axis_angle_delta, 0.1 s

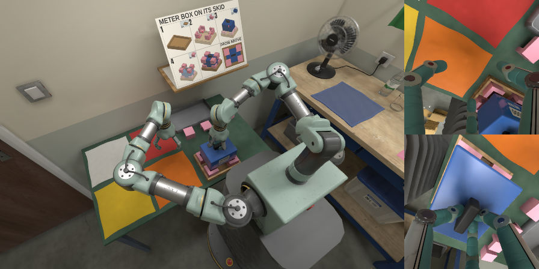R 382 52 168, 0 0 -100, 100 -1 0, 9, tips 0 -22 145, 3 6 145, -7 6 142. L 508 266 179, 0 -1 -100, 86 -51 0, 89, tips 0 53 146, 46 -26 147, -45 -26 147. Base. Camera -45 387 993, 51 -29 -81, -50 -87 0

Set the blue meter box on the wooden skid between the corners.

right position: 0.0 0.0 -0.1; rotation: 0.39 0.43 -0.82 1.2; gripper: 2.4; thumb: -0.1 3.1 -2.0; index: -2.3 -2.7 -2.7; middle: 2.6 -1.7 -2.4
left position: 0.0 0.0 0.0; gripper: 9.0; thumb: 0.0 -0.1 0.0; index: 0.0 0.0 0.0; middle: 0.1 0.0 0.0
base: 0.0 0.0 0.0
